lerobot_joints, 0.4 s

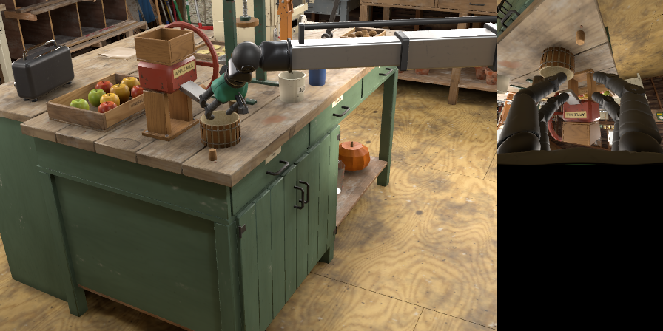R joints 58 201 241 -38 -70 -23, 457 -930 176, -31 -59 -74, 88 -47 0, 39, tips 18 -27 147, 18 27 146, -18 27 146, -18 -27 146. Torso joints 889. Camera 1723 -76 775, -76 -46 -46, -50 87 -3
{"j1.pos": 58.3, "j2.pos": 200.8, "j3.pos": 241.3, "j4.pos": -37.8, "j5.pos": -70.3, "j6.pos": -23.4, "grip.pos": 31, "thumb_x.pos": 18.4, "thumb_y.pos": -27.5, "thumb_z.pos": 146.6, "index_x.pos": 18.4, "index_y.pos": 27.1, "index_z.pos": 146.5, "middle_x.pos": -18.4, "middle_y.pos": 27.1, "middle_z.pos": 146.5, "ring_x.pos": -18.4, "ring_y.pos": -27.1, "ring_z.pos": 146.5, "t1.pos": 889.0}

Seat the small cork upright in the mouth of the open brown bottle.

{"j1.pos": 58.3, "j2.pos": 200.8, "j3.pos": 241.3, "j4.pos": -37.8, "j5.pos": -70.3, "j6.pos": -23.4, "grip.pos": 31, "thumb_x.pos": 18.4, "thumb_y.pos": -27.7, "thumb_z.pos": 146.7, "index_x.pos": 18.4, "index_y.pos": 28.0, "index_z.pos": 147.0, "middle_x.pos": -18.4, "middle_y.pos": 28.0, "middle_z.pos": 147.0, "ring_x.pos": -18.4, "ring_y.pos": -28.0, "ring_z.pos": 147.0, "t1.pos": 874.4}
